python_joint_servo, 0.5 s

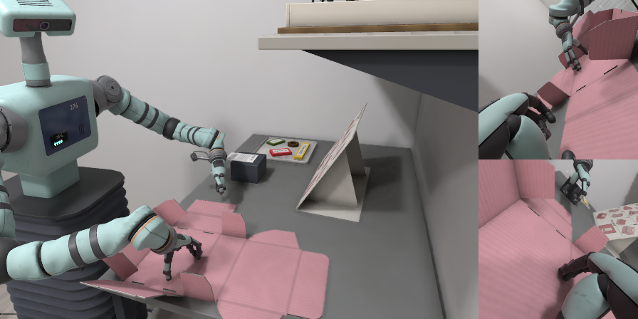R joints 36 36 -23 89 96 -87 -18, 505 -172 13, 2 2 -100, 34 94 3, 81, tips 13 -7 102, 17 90 104, 4 87 105. L joints 32 46 -30 100 93 -57 -16, 498 141 44, 14 -26 -96, -47 83 -30, 27, tips 14 -12 90, 13 -67 91, 5 -36 63. Torso joints 276. Base. Camera 842 -782 578, -26 88 -39, 96 27 -3
right.servo_j([0.621, 0.636, -0.397, 1.545, 1.675, -1.511, -0.313])
right.gripper.move(0.081)
right.move_thumb(0.013, -0.007, 0.102)
right.move_index(0.017, 0.090, 0.104)
right.move_middle(0.004, 0.087, 0.105)
left.servo_j([0.565, 0.801, -0.531, 1.737, 1.630, -0.992, -0.272])
left.gripper.move(0.027)
left.move_thumb(0.014, -0.012, 0.090)
left.move_index(0.013, -0.067, 0.091)
left.move_middle(0.005, -0.036, 0.063)
torso.move(0.276)
base.move(0.000, 0.000, 0.000)

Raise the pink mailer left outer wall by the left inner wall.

right.servo_j([0.628, 0.627, -0.417, 1.515, 1.661, -1.521, -0.313])
right.move_thumb(0.015, -0.006, 0.103)
right.move_middle(0.005, 0.087, 0.107)
left.servo_j([0.528, 0.773, -0.526, 1.671, 1.661, -0.958, -0.398])
left.move_thumb(0.013, -0.012, 0.090)
